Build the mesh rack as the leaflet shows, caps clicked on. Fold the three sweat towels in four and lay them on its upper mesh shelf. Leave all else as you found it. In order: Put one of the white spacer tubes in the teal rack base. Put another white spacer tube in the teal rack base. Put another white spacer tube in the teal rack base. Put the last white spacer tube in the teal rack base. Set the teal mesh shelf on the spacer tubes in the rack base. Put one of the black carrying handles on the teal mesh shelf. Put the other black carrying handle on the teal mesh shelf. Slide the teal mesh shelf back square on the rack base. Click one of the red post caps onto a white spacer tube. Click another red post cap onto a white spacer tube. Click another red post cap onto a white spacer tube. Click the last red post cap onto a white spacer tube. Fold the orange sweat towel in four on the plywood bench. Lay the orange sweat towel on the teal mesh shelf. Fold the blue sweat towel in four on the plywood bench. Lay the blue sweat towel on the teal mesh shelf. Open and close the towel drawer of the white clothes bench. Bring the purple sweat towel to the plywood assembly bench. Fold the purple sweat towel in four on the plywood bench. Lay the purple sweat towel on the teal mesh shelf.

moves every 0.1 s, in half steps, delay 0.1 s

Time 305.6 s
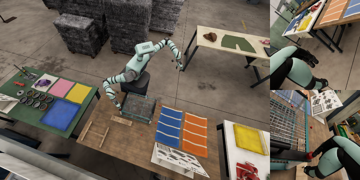C557 R461781374499600501561501421016t512520604i513559605m506536562e419769450 L649766505500600500431500572040t513487605i518434605m504435605e610722592

R498508499i500500501
hold
R498510499
R498512499
R498514499
R497516497
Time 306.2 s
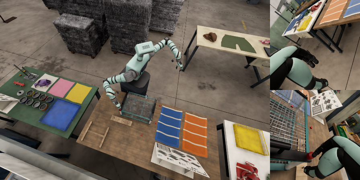C557 R461781374500600500561500421016t512520604i512559605m506536562e419769450 L649766505500600500431500572040t513487605i518434605m504435605e610722592

Ri500501501
R496518498
R496520498
hold
R497522497
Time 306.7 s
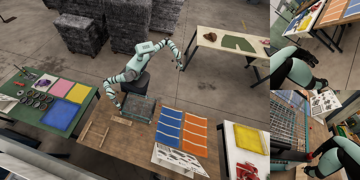C557 R461781374500600499561499421015t512520604i512559605m506536562e420770451 L649766505500600500431500572040t513487605i518434605m504435605e611722592

R497524497
hold
R496526498i501503502
R496528498
R498502495502500501500
R498502495504500502500
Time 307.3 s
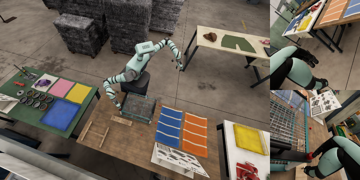C557 R461781374501600498561498421015t512520604i512559605m506536562e420771451 L649766505500600500431500572040t513487605i518434605m504435605e611722592

hold
Ri500502500
hold
Ri500501499
R498504499
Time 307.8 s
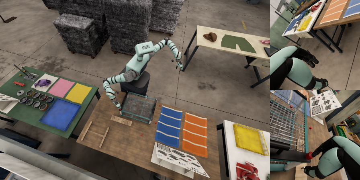C557 R461781374501600499561499421016t512520604i513561606m506536562e419769451 L649766505500600500431500572040t513487605i518434605m504435605e610722592

hold
hold
R497500501503500503500i500499500 L498498499
R498496499505498504500
R505496493
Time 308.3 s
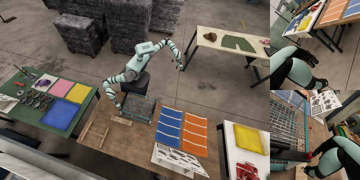C557 R461781374500600500561501421017t512520604i513561605m506536562e419768451 L649766505500600500431500572040t513487605i518434605m504435605e610722592

R509496489
R512496488
R512498488
R512500488
R510506491
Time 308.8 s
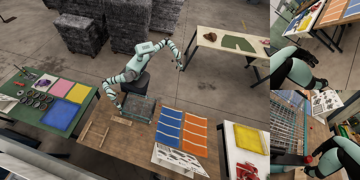C557 R463781371498600502562502421016t512520604i513560605m506536562e418766446 L649766504500600500431500572040t513487605i518434605m504435605e610722592

R504512495
R500516500
R499514502e509518504
R497510501e510518502
R498506499
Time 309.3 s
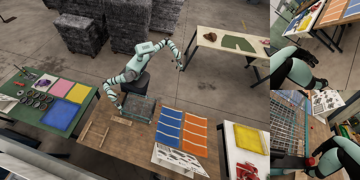C557 R465784370499600502562502421016t512520604i513560605m506536562e419770445 L649766504500600500431500572040t513487605i518434605m504435605e610722592

R500504500
hold
hold
R497498501
hold
Rt501502500i500497500
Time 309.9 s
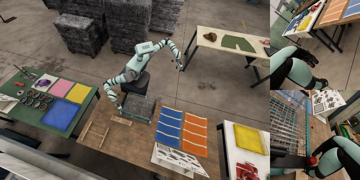C557 R465786370498600502562502421016t512520604i513560605m506536562e420771445 L649766504500600500431500572040t513487605i518434605m504435605e610722592

Rt501504500i500495500
hold
R500496500498502499500t500504500i500495500
Rt500503500i500495500
Rt500503500i500495500
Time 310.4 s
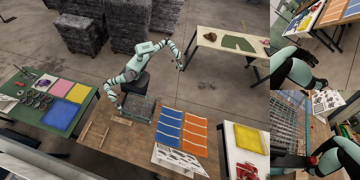C557 R465786370499600501561502421010t513523604i513555605m506536562e420772445 L649766504500600500431500572040t513487605i518434605m504435605e610722592

R500498500499500497500t500503500i500499500
Rt500504500
R499496502t500501500i500496499
Rt500504499i501491498m500500499
Rt501508497i502487496m500500497
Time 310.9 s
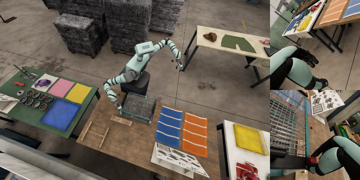C557 R465785370500600501561501421006t513526605i513553606m506536562e421772446 L649766504500600500431500572040t513487605i518434605m504435605e610722592

Rt501510497i502487496
Rt501511497m500500497
R497498501498500499500m500500497
hold
Rm500500497
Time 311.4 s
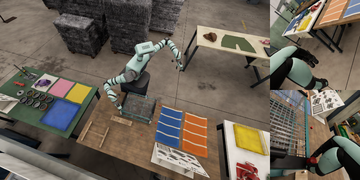C557 R465786370500600500561500421005t513527604i513551605m506536558e421773446 L649766504500600500431500572040t513487605i518434605m504435605e610722592

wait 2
Rm500500498
R497496503
hold
Rm500501499
hold
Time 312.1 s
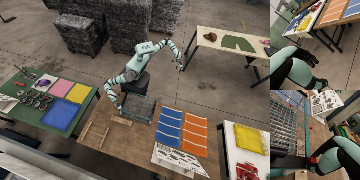C557 R465785370500600500561500421004t513527604i513552606m506536554e421773446 L649766504500600500431500572040t513487605i518434605m504435605e610722592

hold
hold
R499494502
hold
R497494501
R497494501
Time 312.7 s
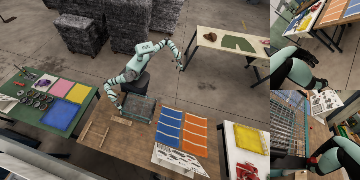C557 R465785370500600500561500421005t513527604i513552606m506537553e421772446 L649766504500600500431500572040t513487605i518434605m504435605e610722592

R497494501
R499494502
hold
hold
hold
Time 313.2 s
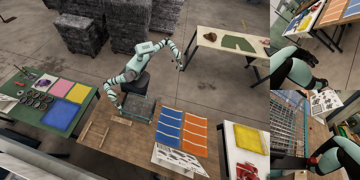C557 R465784370500600500561500421005t513527604i513552606m506537553e420772446 L649766504500600500431500572040t513487605i518434605m504435605e610722592

hold
Rt501505498i501494498
Rt500501500i500499500
Rt500499500i500501500
Rt500498500i500501500
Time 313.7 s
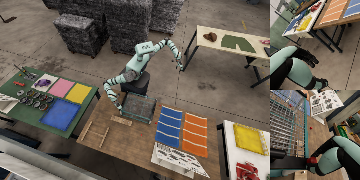C557 R465784370500600500561500421006t513526604i513553606m506537553e420772446 L649766504500600500431500572040t513487605i518434605m504435605e610722592

R497498501t500498500i500502500
Rt500497500i500502500
Rt500497500i500504499
Rm500500501
Ri500502500m500499504
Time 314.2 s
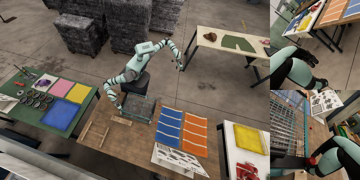C557 R465784370500600500561500421011t513523604i513556605m506537553e420772446 L649766504500600500431500572040t513487605i518434605m504435605e610722592

Rt500499500m500500505
Rm500500505
Rm500500502
Rm499500502
Rm499500502
hold
Rt500505500i500494500m500500503
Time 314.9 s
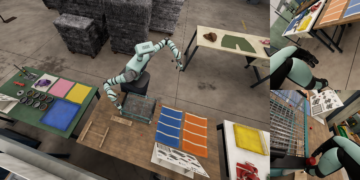C557 R465784370500600500561500421013t512522604i513558606m505537560e420772446 L649766504500600500431500572040t513487605i518434605m504435605e610722592

hold
Ri500493499
Rt500504500i500496499
Rt501502499i501494498
Rt501510497i502488497m500500498
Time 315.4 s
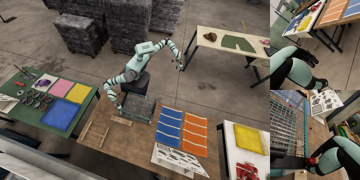C557 R465784370500600500561500421007t512526605i513553606m505537563e420772446 L649766504500600500431500572040t513487605i518434605m504435605e610722592

Rt502516494i503482494m500500497
Rt502518493i503480492
Rm500500497
hold
Rm500500497
hold
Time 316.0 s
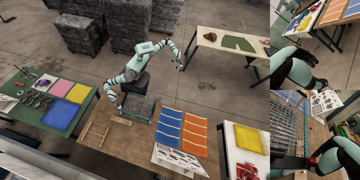C557 R465784370500600500561500421004t513528604i513551605m505537558e420772446 L649766504500600500431500572040t513487605i518434605m504435605e610722592

hold
R499494502m500500498
R499490502
R498486504
R497482503t501517494m500500498
R497482501
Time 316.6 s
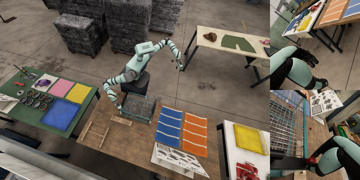C557 R465783370500600500561500421004t513528604i513551605m505537555e420770446 L649766504500600500431500572040t513487605i518434605m504435605e610722592

R499486502
R500490500t502517494m500501498
R500492500
hold
hold
